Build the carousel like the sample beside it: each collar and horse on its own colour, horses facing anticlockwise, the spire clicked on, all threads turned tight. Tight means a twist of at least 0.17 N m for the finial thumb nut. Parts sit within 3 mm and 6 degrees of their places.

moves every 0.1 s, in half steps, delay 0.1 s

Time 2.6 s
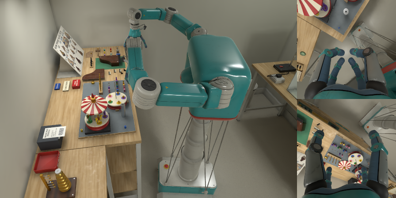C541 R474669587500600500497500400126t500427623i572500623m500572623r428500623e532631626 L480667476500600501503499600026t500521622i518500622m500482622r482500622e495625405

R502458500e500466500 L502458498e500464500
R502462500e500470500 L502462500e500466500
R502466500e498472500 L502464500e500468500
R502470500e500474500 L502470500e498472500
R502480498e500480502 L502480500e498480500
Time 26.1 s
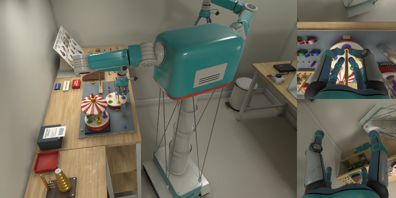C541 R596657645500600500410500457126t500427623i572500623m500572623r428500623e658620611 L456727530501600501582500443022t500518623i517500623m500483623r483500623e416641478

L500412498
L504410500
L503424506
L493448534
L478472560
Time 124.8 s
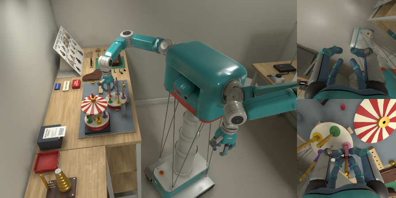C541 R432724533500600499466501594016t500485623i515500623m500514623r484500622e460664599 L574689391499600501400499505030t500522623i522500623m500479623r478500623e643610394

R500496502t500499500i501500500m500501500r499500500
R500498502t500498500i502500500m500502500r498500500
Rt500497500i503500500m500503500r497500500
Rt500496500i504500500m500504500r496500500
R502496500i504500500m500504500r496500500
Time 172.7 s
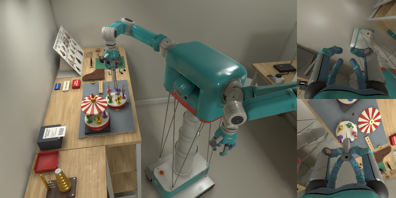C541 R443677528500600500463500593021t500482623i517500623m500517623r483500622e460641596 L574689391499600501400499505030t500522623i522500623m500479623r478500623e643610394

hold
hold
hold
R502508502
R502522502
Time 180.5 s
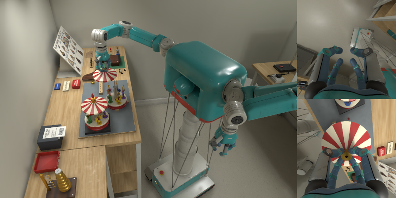C541 R432678527499600500440500580018t500484623i516500623m500516623r484500623e458644593 L574689391499600501400499505030t500522623i522500623m500479623r478500623e643610394

R548528502500494498500
R528548501e509506517
R512546499500498500500
R504528500
R502512500
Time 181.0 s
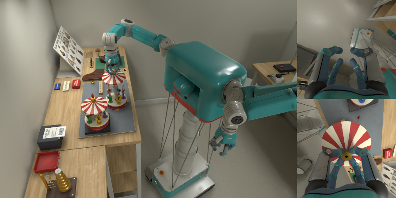C541 R443686527500600500437500577018t500484623i516500623m500516623r484500623e460644597 L574689391499600501400499505030t500522623i522500623m500479623r478500623e643610394

hold
hold
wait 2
R500500502
R500502502
R502506500
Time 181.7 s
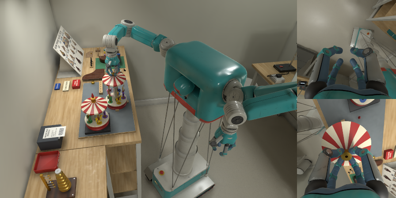C541 R443687527500600500437500577018t500484623i516500623m500516623r484500623e460644597 L574689391499600501400499505030t500522623i522500623m500479623r478500623e643610394

R502508500
R502508500
R500508500
R500508500
R500506502
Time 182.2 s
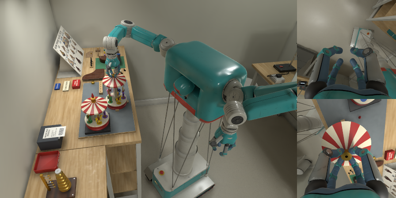C541 R443690527500600500437500577018t500484623i516500623m500516623r484500623e460645598 L574689391499600501400499505030t500522623i522500623m500479623r478500623e643610394

hold
hold
hold
R502510500
R502524500
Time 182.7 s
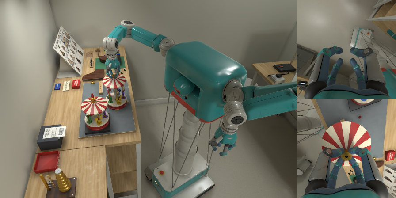C541 R443692527499600500437500577018t500484623i516500623m500516623r484500623e460646598 L574689391499600501400499505030t500522623i522500623m500479623r478500623e643610394

R502538500
R500542500
R500538500
R502530500500500502500
R502516500
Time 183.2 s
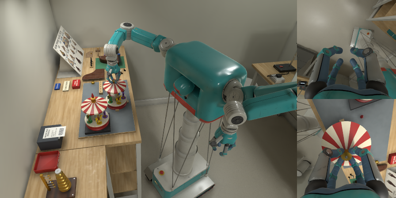C541 R443702527500600500437500577018t500484623i516500623m500516623r484500623e460649598 L574689391499600501400499505030t500522623i522500623m500479623r478500623e643610394

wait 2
Rt500512494i482500491m500482491r517500491
Rt500504498i494500497m500494497r506500497
Rt500499500i501500500m500501500r499500500
Rt500498500i502500500m500502500r498500500
Rt500497500i503500500m500503500r497500500
R500494502t500496500i504500500m500504500r496500500
R502482502t500489500i511500500m500511500r489500500
R500468502t500491500
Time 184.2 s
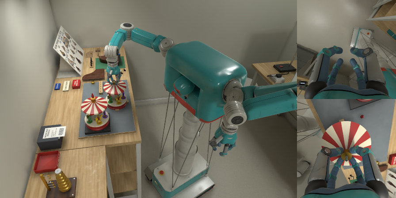C541 R443703527499600500437500577026t500480623i519500623m500519623r481500623e460650598 L574689391499600501400499505030t500522623i522500623m500479623r478500623e643610394

R496452504t500493500
R489444511500498500500
R473466532500496500500
R455496552500494500500
R442524563500492500500
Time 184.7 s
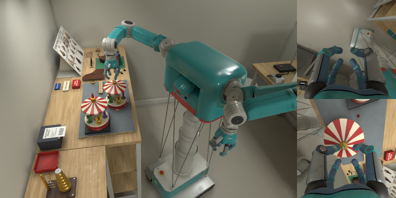C541 R440693531499600500436499576045t500471623i529500623m500529623r471500623e462646600 L574689391499600501400499505030t500522623i522500623m500479623r478500623e643610394

R438540567500492500500
R438548567500490500500
R440550567500490500500
R440554565500488500500
R440554565500488500500
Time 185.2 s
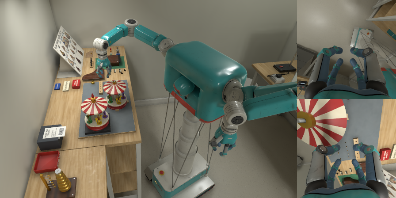C541 R423704548500600499429500571045t500471623i529500623m500529623r471500623e467647607 L574689391499600501400499505030t500522623i522500623m500479623r478500623e643610394

R442554563502488500500
R442554563502490500500
R442554561500490500500e489520489
R440554563500490502500e487526487
R440552561500490502500
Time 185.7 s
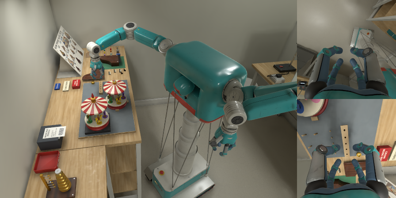C541 R407720565501600500423501563045t500471623i529500623m500529623r471500623e465653606 L574689391499600501400499505030t500522623i522500623m500479623r478500623e643610394

R444554559500490500500
R451550554502492500500
R462542545
R478530526500498502500
R489520511500498502500
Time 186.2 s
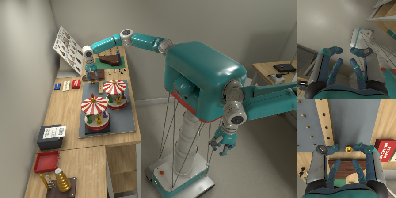C541 R393734580501600500418501558045t500471623i529500623m500529623r471500623e460664599 L574689391499600501400499505030t500522623i522500623m500479623r478500623e643610394

R498508504
R500500502
hold
hold
R502516500t500504500i495500500m500495500r504500500
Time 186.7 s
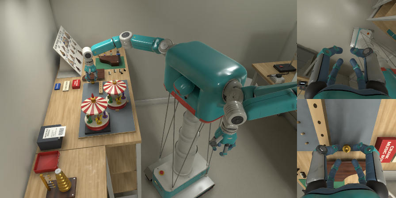C541 R391737582500600500418500557045t500471623i529500623m500529623r471500623e460666598 L574689391499600501400499505030t500522623i522500623m500479623r478500623e643610394

R500536500t500505500i494500500m500494500r505500500
R500538500t500505500r505500500
R500528500t500505500i494500500m500494500r505500500
R502514500t500505500i494500500m500494500r505500500
Rt500505500i494500500m500494500r505500500
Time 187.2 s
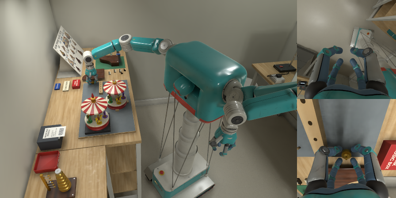C541 R391745581500600500418501557032t500477623i523500624m500523623r476500623e459670596 L574689391499600501400499505030t500522623i522500623m500479623r478500623e643610394

Rt500505500i494500500m500494500r505500500
R500498500t500505500i494500500m500494500r505500500
Rt500505500i494500500m500494500r505500500
Rt500500499i499500499m500499499r505500500
Rt500504498i494500497m500493497r505500498
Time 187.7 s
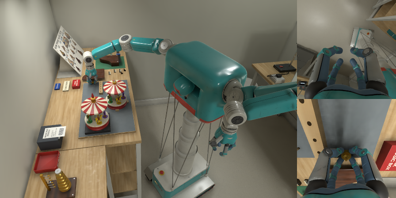C541 R391745581500600500418500557021t500482624i517500624m500517625r482500624e459670596 L574689391499600501400499505030t500522623i522500623m500479623r478500623e643610394

Rt500508496i488500493m500487493r511500494
Rt500511495i484500492m500484492r514500492
Rt500508496i487500494m500487494r511500494
R502488498500498500500
R504472496500494500500
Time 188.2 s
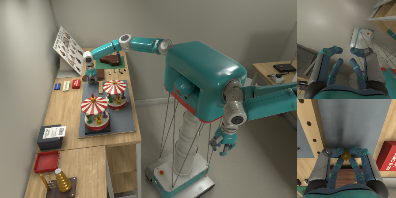C541 R391745581500600500418500557019t500483623i516500623m500516623r483500623e459670596 L574689391499600501400499505030t500522623i522500623m500479623r478500623e643610394

R513452489500486500500
R526436474500474500500
R535432463500466500500
R538438459500464500500
R538448461498464498500
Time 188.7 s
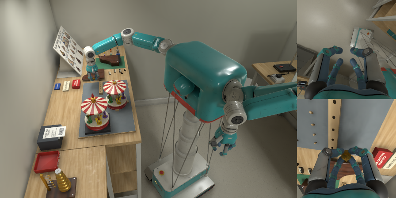C541 R397731575500600500407500538019t500483623i516500623m500516623r483500623e462662602 L574689391499600501400499505030t500522623i522500623m500479623r478500623e643610394

R537454463498462498500
R537458463500462500500
R535458463500462500500
R533460463500464500500
R535464465500464500500
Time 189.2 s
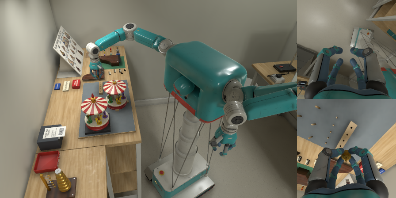C541 R407720565500600500400500503019t500483623i516500623m500516623r483500623e465654606 L574689391499600501400499505030t500522623i522500623m500479623r478500623e643610394

R535464465498462500500
R533464465498462498500
R535466465500462498500
R535468463500464500500
R535466463500464500500
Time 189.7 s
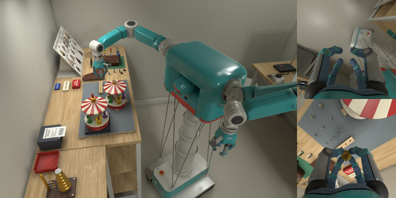C541 R416711555500600500405500468019t500483623i516500623m500516623r483500623e466650607 L574689391499600501400499505030t500522623i522500623m500479623r478500623e643610394

R535466463500462500500
R537468463500462500500
R538466459500462500500
R540466457500464500500
R542466456500464500500
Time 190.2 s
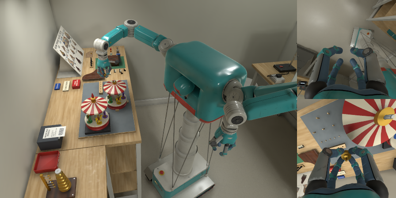C541 R426702545499600500423500437019t500483623i516500623m500516623r483500623e466648606 L574689391499600501400499505030t500522623i522500623m500479623r478500623e643610394

R546466454500462498500e487492483
R549466450500462498500
R549470450498466500500
R547476452498472500500
R537488463500480500500
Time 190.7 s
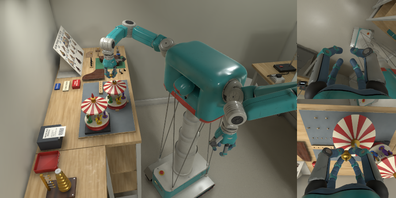C541 R439694531499600499448499415019t500483623i516500623m500516623r483500623e462647601 L574689391499600501400499505030t500522623i522500623m500479623r478500623e643610394

R520504480500490500500
R509510493500496500500
R502506498
hold
hold
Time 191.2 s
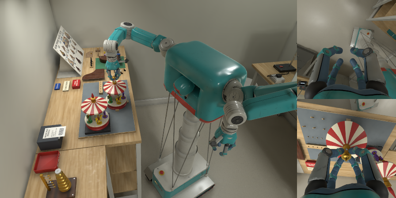C541 R443695527499600500454499411019t500483623i516500623m500516623r483500623e460648598 L574689391499600501400499505030t500522623i522500623m500479623r478500623e643610394

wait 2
R502500500498500500500
R502502500
R502504500
R502506502
R502508500
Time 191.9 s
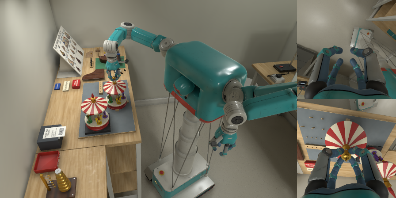C541 R443696527500600499454499411019t500483623i516500623m500516623r483500623e460649598 L574689391499600501400499505030t500522623i522500623m500479623r478500623e643610394

R500506500
R500506500
R500506502
R502506502
R502504500
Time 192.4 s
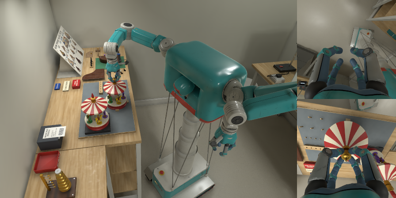C541 R443698527500600499454499411019t500483623i516500623m500516623r483500623e460650598 L574689391499600501400499505030t500522623i522500623m500479623r478500623e643610394

hold
hold
R500498500500520500500i489499495m501487494r511499495
R500498500500544500500
R500498500500574500500
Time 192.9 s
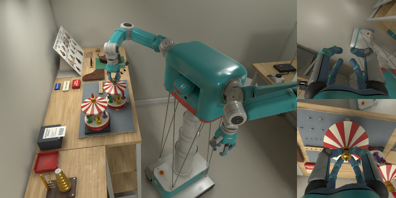C541 R443699527499600499449499414019t500483623i516500623m500516623r483500623e460650598 L574689391499600501400499505030t500522623i522500623m500479623r478500623e643610394

R500498502500600500500
R500498502500614500500
R500500502500618502500e502492502
R500500502500616502500i488499495m501487494r511499495
R502500502500618500500t500509496i487499494m501486493r512499494
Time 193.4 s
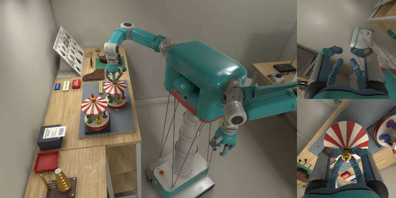C541 R443699527499600500401498486019t500483623i516500623m500516623r483500623e460649598 L574689391499600501400499505030t500522623i522500623m500479623r478500623e643610394

R500500502500618498500t500510496i485499493m501485492r514499493
R500500502500618500500t500511495i484499492m501483491r515499492
R502500502500616500500i484499492m501483491r515499492
R502500502500616500500i484499492m501483491r515499492e500494498
R502500502500618500500i484499492m501483491r515499493
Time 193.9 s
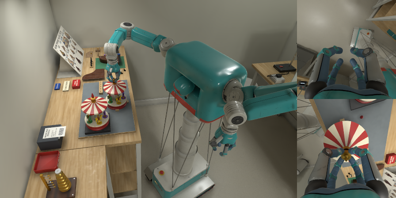C541 R443699527499600501442499582019t500484623i516500623m500515623r484500622e460649598 L574689391499600501400499505030t500522623i522500623m500479623r478500623e643610394

R502498502500618500500
R502498502500618500500i484499492m501483491r515499493
R502500500500616500500i484499491m501483491r515499492
R502500500500616500500i484499491m501483491r515499492
R502500500500616500500i484499492m501483491r515499492e502492502
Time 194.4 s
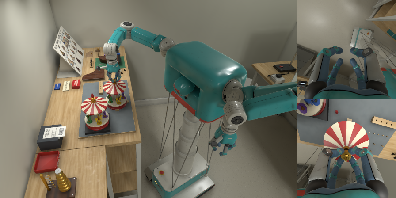C541 R443699527500600501547499588018t500484623i516500623m500515623r484500622e460648598 L574689391499600501400499505030t500522623i522500623m500479623r478500623e643610394

R502500500500618500500i484499492m501483491r515499492
R502498500500618500500i484499492m501483491r515499492
R502498500500616500500i484499492m501483491r515499492
R502500500500616500500i484498492m501483491r515499492
R502500500500616500500i484498492m501483491r515498492
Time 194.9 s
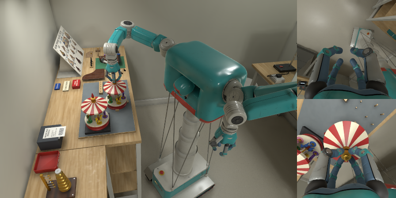C541 R443699527501600500600499499018t500484623i515500623m500515623r484500622e460646598 L574689391499600501400499505030t500522623i522500623m500479623r478500623e643610394

R500500500500618500500i484498492m501483491r515498492
R500500500500616500500i484498492m501483491r515498492e502494502
R500498500500612500500i484498492m501483491r515498492
R500500500500598500500i484498492m501483491r515498492
R500500500500576500500i484498492m501483491r515498492
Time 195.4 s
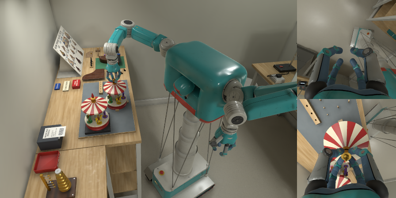C541 R443699527500600499546499411018t500484623i515500623m500515623r484500622e460645598 L574690391499600501400499505030t500522623i522500623m500479623r478500623e643610394

R500498500500542500500i484498492m501483491r515498493
R500498500500514500500i484498492m501483491r515498493
Ri484498492m501483491r515498493
Ri484498492m501483491r515498492
Rt500509496i488499494m501487494r511499495
R502498500498498500500t500503498i496499498m500495498r504500498
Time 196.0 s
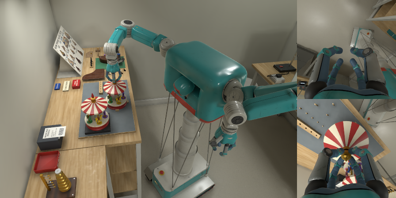C541 R443699527500600499512499401018t500484623i516500623m500515623r484500622e460645598 L574689391499600501400499505030t500522623i522500623m500479623r478500623e643610394

R502498500498496500500t500499500i501500500m500501500r499500500
R500498500500496500500t500498500i502500500m500502500r498500500
R500498500500494500500t500497500i503500500m500503500r497500500
R500498500500478500500t500496500i503500500m500503500r497500500
R502498502500456500500i503500500r497500500
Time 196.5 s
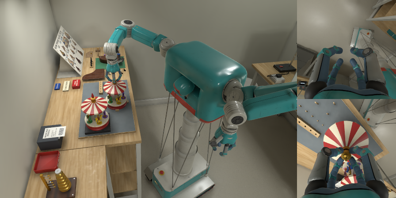C541 R443699527500600498517498402024t500480623i518500623m500518623r481500623e461645598 L574689391499600501400499505030t500522623i522500623m500479623r478500623e643610394

R502496502500428500500t500499500i503500500m500503500r499500500
R502496502502404502500m500503500r499500500
R500496500502394502500t500499500i502500500e498496496
R500496500500392502500t500499500r499500500
R500496500500392500500
